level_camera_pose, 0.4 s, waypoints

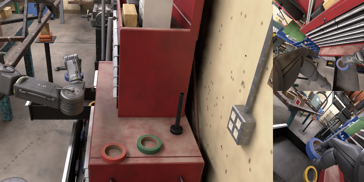R -306 712 1345, -1 98 18, -13 -18 98, 13, tips 13 28 103, 20 54 105, 5 53 104, -8 35 48, -18 35 43. L -409 389 1350, 0 100 0, -65 0 -76, 81, tips 13 10 103, 18 -89 104, 3 -90 105, -11 -90 102, -24 -88 86. Camera 955, 3 50 87, 100 -5 0
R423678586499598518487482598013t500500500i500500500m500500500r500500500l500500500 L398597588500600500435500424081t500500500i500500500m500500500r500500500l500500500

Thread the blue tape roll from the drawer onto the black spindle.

R438664563506598519521480596000t501513496i499492498m500494498r500499501
